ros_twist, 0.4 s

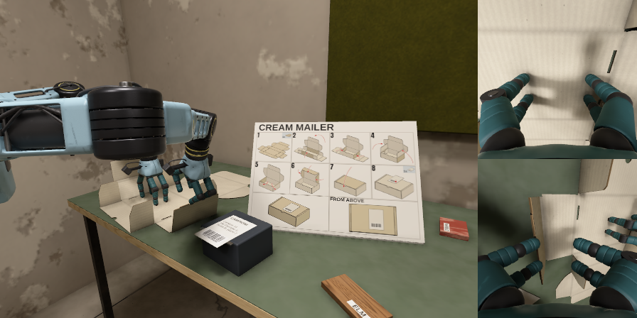R 477 -201 79, 0 33 -94, -1 94 33, 41, tips 19 -30 114, 19 28 113, -19 28 112, -19 -29 114. L 477 35 16, 0 0 -100, -1 100 0, 81, tips 18 49 131, 19 -48 131, -19 -48 131, -19 52 131. Base. Camera 90 -826 374, 66 71 -26, 73 -69 -4

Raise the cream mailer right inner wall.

right_twist: {linear: {x: 0.003, y: -0.144, z: -0.103}, angular: {x: 0.00, y: 0.00, z: 0.00}}
right_gripper: {position: 0.040}
right_thumb: {thumb_x: 0.000, thumb_y: 0.005, thumb_z: -0.003}
right_index: {index_x: 0.000, index_y: 0.000, index_z: 0.000}
right_middle: {middle_x: 0.000, middle_y: 0.000, middle_z: 0.000}
right_ring: {ring_x: 0.000, ring_y: 0.009, ring_z: -0.005}
left_twist: {linear: {x: 0.001, y: 0.000, z: -0.001}, angular: {x: 0.00, y: 0.00, z: 0.00}}
left_gripper: {position: 0.087}
left_thumb: {thumb_x: 0.000, thumb_y: 0.000, thumb_z: 0.000}
left_index: {index_x: 0.000, index_y: 0.000, index_z: 0.000}
left_middle: {middle_x: 0.000, middle_y: 0.000, middle_z: 0.000}
left_ring: {ring_x: 0.000, ring_y: 0.000, ring_z: 0.000}
cmd_vel: {linear: {x: 0.000, y: 0.000}, angular: {z: 0.000}}
